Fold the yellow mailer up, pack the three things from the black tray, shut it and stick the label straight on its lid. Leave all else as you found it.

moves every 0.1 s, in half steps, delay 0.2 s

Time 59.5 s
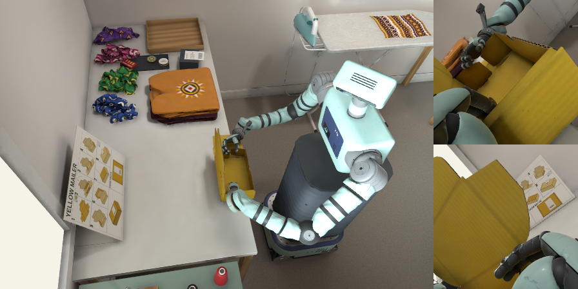C554 R528828473513496401401491488021t517523603i518553604m506559605e614830543 L529840422499600506512506401035t512484604i518437606m503436606e595801365

hold
Lt501499500m501502500
Lt501498500i500502500
L501498498503500500500
L501496498m500502500
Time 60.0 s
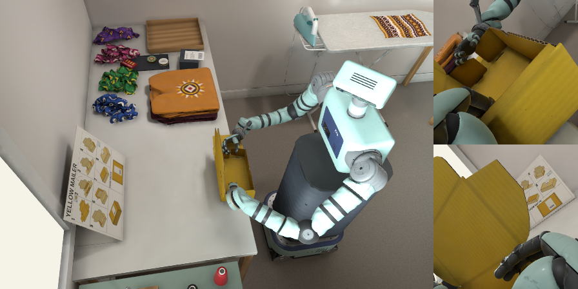C554 R528828473513496401401491488021t517523603i518553604m507559605e614830543 L529841422499600503512503401033t513484604i518438605m504438605e595800365

L501494498506500502500i500503500
L501494496509500505500
L501496496509500508500t500499500
L501498496508500509500
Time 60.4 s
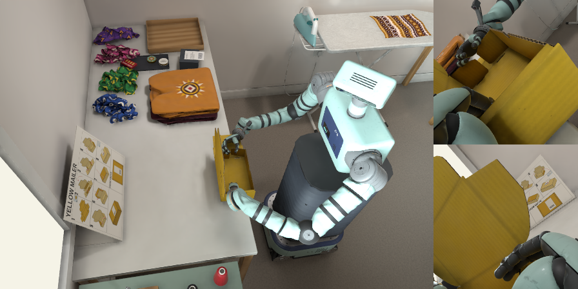C554 R528828473513496401401490488021t517523603i518553604m507559605e614830543 L530840421498600507512507401032t513483604i518438605m504438606e596801364

L501498493508500512500i500502500
L501498493507502514500t500501500m499502499
L501498493507502516500
L502498494508500518500
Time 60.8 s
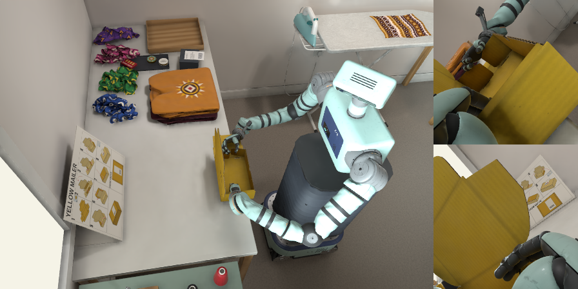C554 R528828473513496401401491487021t517523603i518553604m507559605e614830543 L530840421491599512511513402031t513482604i518438605m504438606e599803363

L502498491507500519500i499503500
L501496493507502519500
L502496494507502519500
L501498496506502518500
